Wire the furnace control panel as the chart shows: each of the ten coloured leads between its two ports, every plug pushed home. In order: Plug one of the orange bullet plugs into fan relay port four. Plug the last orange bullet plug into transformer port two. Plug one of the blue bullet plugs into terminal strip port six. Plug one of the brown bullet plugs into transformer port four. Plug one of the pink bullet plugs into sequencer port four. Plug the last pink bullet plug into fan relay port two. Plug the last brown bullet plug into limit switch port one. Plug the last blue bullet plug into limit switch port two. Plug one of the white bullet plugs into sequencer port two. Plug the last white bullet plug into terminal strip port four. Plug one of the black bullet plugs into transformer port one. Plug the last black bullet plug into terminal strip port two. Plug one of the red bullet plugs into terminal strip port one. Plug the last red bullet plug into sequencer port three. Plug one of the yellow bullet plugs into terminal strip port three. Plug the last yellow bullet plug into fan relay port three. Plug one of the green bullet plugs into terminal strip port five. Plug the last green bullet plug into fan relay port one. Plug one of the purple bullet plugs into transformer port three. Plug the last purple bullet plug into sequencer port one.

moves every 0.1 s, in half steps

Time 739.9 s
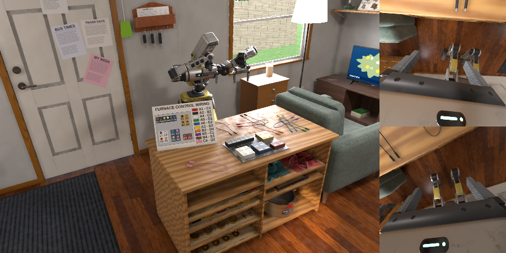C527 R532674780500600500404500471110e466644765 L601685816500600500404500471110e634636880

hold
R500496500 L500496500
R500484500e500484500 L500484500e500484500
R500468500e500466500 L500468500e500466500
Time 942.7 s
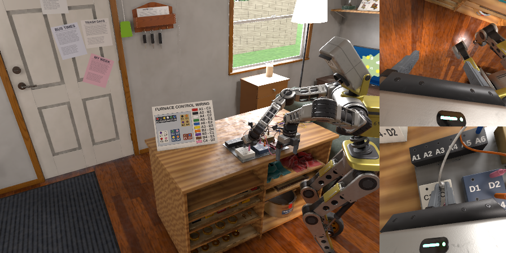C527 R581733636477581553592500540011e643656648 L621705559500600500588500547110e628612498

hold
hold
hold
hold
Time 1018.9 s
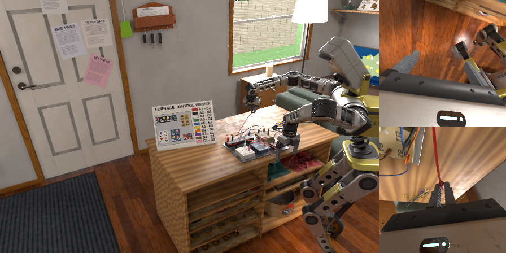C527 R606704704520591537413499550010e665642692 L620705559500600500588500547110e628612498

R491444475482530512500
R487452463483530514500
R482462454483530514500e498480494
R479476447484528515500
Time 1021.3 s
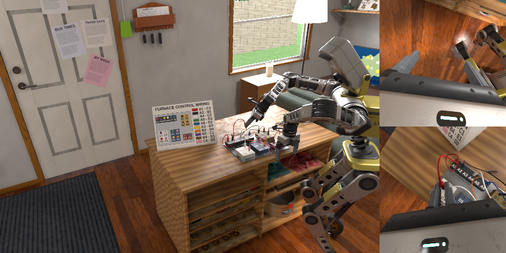C527 R578694629444581519531500595011e653639677 L620705559500600500588500547110e628612498

R482536454507530522500
R488548467510530522500e465524429
R493558478512530521500e471534435
R496564486510528519500e478546438
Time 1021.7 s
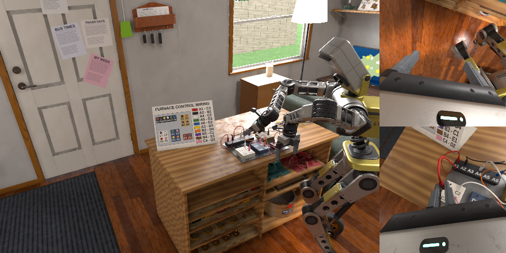C527 R576703623439571535549499587011e646645663 L621705559500600500588500547110e628612498

R497570492510524515500
R498580497507516510500
R501586497
R502570499
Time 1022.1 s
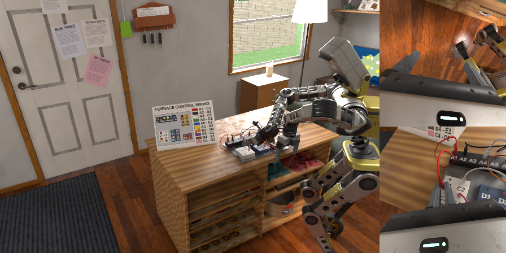C527 R575722622439564546560500580011e644657653 L620705559500600500588500547110e628612498

R500546500e502522489
R500528500
R500516500
R500508500
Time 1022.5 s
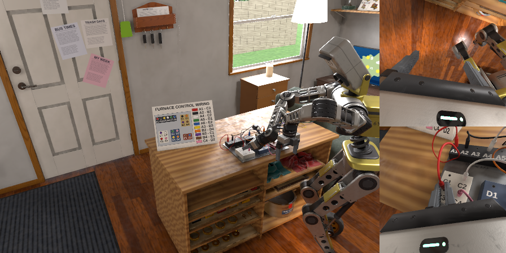C527 R575728622438564546560500580011e645661651 L620705559500600500588500547110e628612499

hold
hold
hold
R500506500
R499512498
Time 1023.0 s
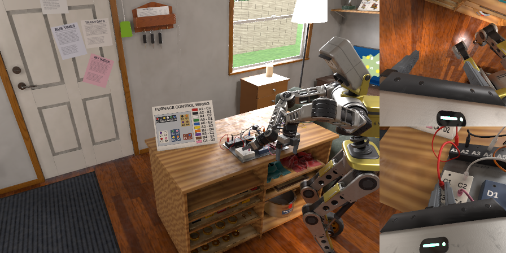C527 R575729621438564546560500580011e645662651 L621705559500600500588500547110e628612499

R499514498
R499514498
R500518500
R502522499
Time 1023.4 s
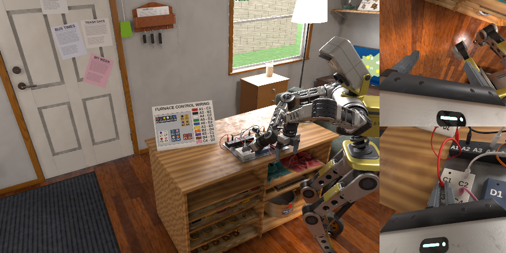C527 R575731621438563546560500580011e645664649 L621705559500600500588500547110e628612499

R502528499
R502534499
R502528499
R502526499
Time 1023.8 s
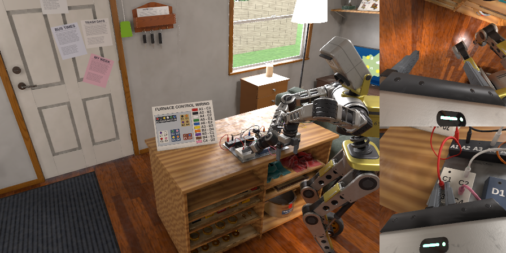C527 R575732621437562547560500580011e645666648 L621705559499600500588501547110e628612499

R502520499
R502512499
R502510499
hold
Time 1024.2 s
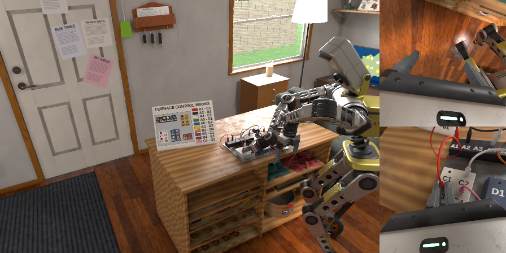C527 R575732621438563547560500580011e645665649 L621705559500600500588500547110e628612499

hold
R500500500500500500500
hold
hold
hold
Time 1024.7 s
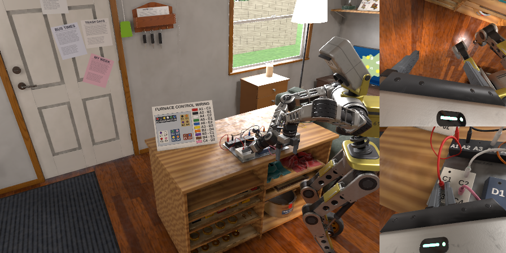C527 R575732621438563547560500580011e645665649 L621705559500600500588500547110e628612498

R500500500500500500514
R500500500500500500509
hold
hold
